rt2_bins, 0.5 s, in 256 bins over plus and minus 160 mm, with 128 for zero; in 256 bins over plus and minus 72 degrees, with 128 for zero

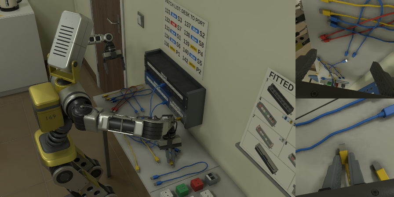R 431 -321 29, -8 -34 -94, -97 22 0, 14. L 432 382 186, -1 -53 -85, 100 -2 0, 100. Base. Camera -209 -1341 1245, 37 73 -57, 89 -45 0

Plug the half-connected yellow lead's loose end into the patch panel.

0 131 133 200 127 128 152 255 128 128 128 128 128 128 23 128 128 128
